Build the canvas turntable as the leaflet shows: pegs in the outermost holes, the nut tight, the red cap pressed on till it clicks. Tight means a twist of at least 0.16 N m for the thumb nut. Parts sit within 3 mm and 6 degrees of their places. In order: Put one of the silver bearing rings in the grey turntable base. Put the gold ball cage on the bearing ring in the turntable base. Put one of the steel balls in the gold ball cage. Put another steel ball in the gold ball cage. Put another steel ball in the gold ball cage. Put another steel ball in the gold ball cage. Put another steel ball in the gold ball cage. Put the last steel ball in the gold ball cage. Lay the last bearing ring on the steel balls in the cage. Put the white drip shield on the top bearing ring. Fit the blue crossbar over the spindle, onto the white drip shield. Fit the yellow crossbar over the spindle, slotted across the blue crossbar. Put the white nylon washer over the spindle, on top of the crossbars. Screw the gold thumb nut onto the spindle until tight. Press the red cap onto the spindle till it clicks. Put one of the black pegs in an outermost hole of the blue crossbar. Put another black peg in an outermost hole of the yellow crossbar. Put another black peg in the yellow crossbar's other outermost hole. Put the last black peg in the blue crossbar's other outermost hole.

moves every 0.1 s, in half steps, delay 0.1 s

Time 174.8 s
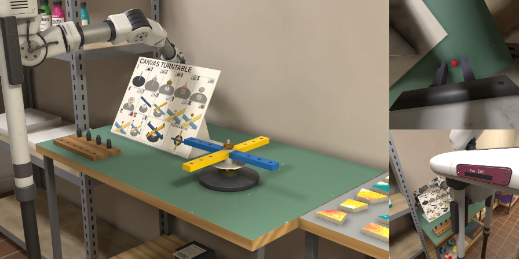C516 R470646779484599495470500595031e452547707

hold
R500500500500500500475
R500502500
hold
hold
hold
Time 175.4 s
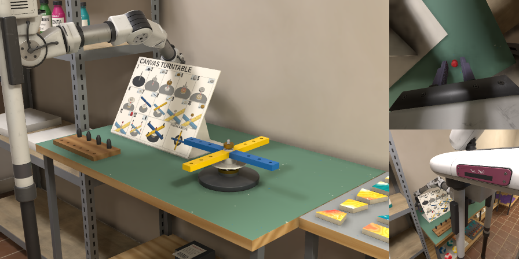C516 R470646779484599495470500595016e452547707

hold
hold
hold
R500472500e510498482
R500440500e517490472
R504408501501500499500e515468468
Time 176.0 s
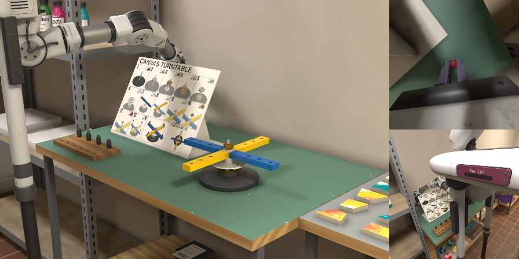C516 R470641779485599495470500595014e454547704

R507390504501500496500
R516376509502500491500
R521370513504500487500
R523364507505500486500
R518362498504500487500e497444473
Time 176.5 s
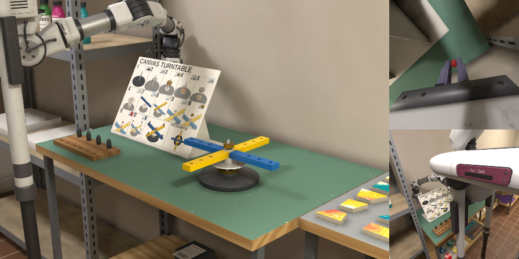C516 R474611781493600498470500595014e454531698

R514362488e501460469
R512366481501500496500e508480467
R512368468500498497500e511482461
R512376451500498497500e512480451
R514396424499496499500e512468430
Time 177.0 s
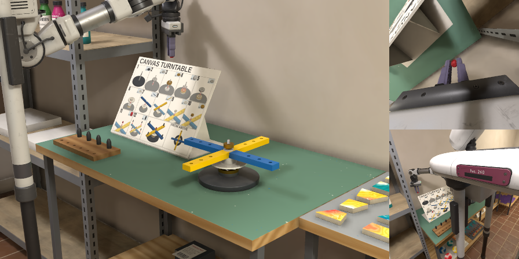C516 R477577775498600499469500595014e455523688

R519422398500492500500e520480405
R522452377499490501500e524490384
R521480366497488503500e520498376
R520500362496488504500e510498372
R518512360497486506500e503504371
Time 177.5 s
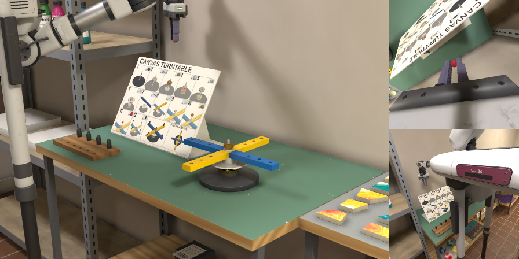C516 R483565746498600499461500592014e460520660

R518518360497486506500e496510376
R518520360499488504500e488512379
R518518360497488503500e480514382
R518518360496488504500e474516388
R522520361496486504500e470520395
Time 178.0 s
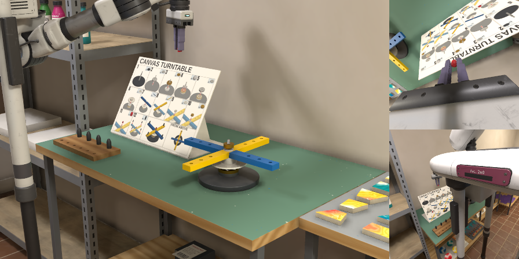C516 R487569711496600497451500587014e457523630

R525524364497486506500e465520401
R530528365499486504500e460514410
R533532368497486503500e459512420
R540538369496484502500e464520433
R546544374496484504500e472528445
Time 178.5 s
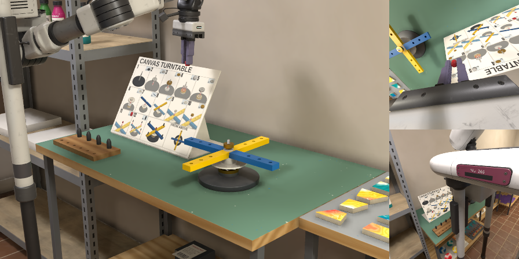C516 R495576678493600495441500580014e447527608

R552550380496482504500e476536452
R555552382495482503500e484534464
R559558389496482502500e489534474
R564562393496482502500e496536483
R565564395496482502500e504540490
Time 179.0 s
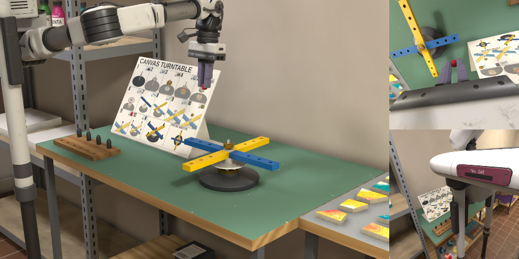C516 R509590649491599491429500570014e444536599

R565564397496480502500e508538497
R562562405496482502500e510530504
R555560418494484500500
R539558441496490499500
R525558466497494500500
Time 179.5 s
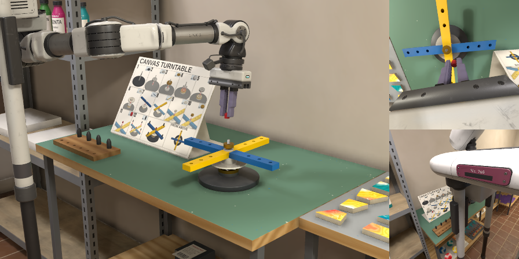C516 R523605627490599487420500560014e446545600

R512546487
R505530497
R500514500
hold
hold
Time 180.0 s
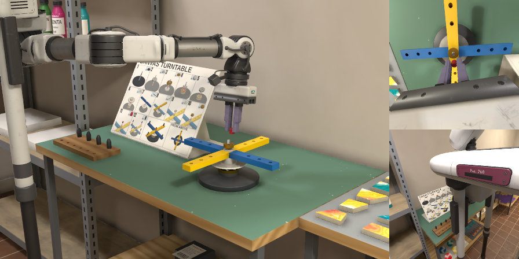C516 R525612625490599486419500559014e447549600

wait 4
R494504492501498499500
R488508484
R488508481
R491506486
R495510493e494496495
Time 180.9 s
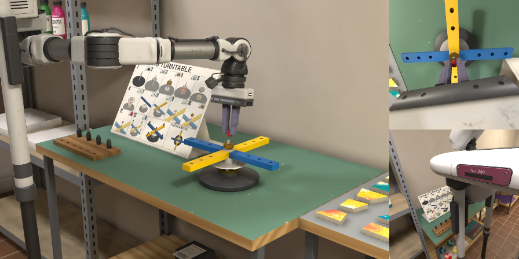C516 R522613622491599487419500558014e444550597

R498516496
R501516499
R500514500
R500508500
hold
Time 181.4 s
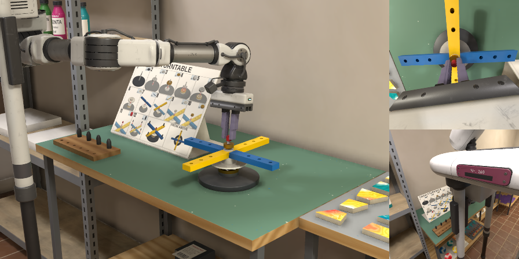C516 R522617622491599487419500558014e444550597

hold
hold
R501508501
R501516501
R501520501
R501522501
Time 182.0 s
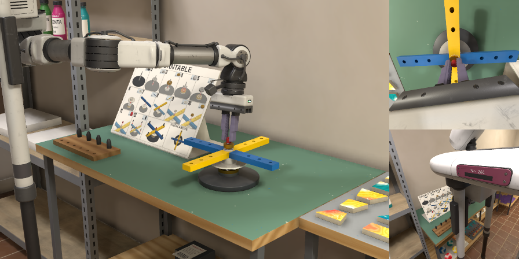C516 R522618622490599487419500558014e444551597

R501522501
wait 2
R501510501
R501500501
R501498501
hold
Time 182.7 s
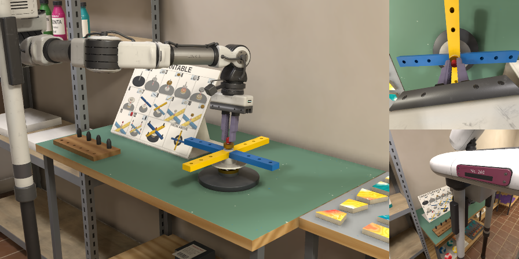C516 R522618622490599487419500558014e444551597

hold
hold
R501500501500500500515
hold
hold
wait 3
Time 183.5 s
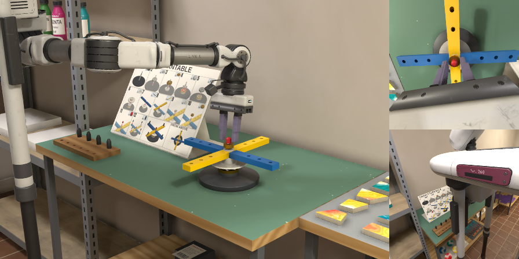C516 R522618622490599487419500558029e444551597

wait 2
R497478503
R490458508500500500503
R468460520496500502500e490472491
R444480536493500505500e484476485
R416500554492500506500e476482479
